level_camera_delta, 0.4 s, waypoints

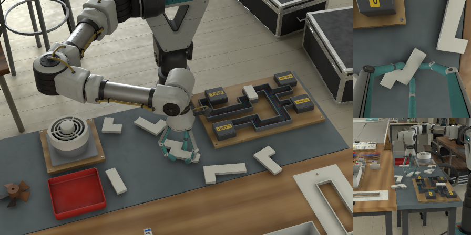R -22 1358 1221, 0 100 0, -29 0 -96, 38, tips 0 -27 199, 20 13 200, -21 13 199. Camera 1372, -2 70 72, 100 3 0

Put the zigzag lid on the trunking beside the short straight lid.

R517469515500498500485t500507499i497493498m503495498
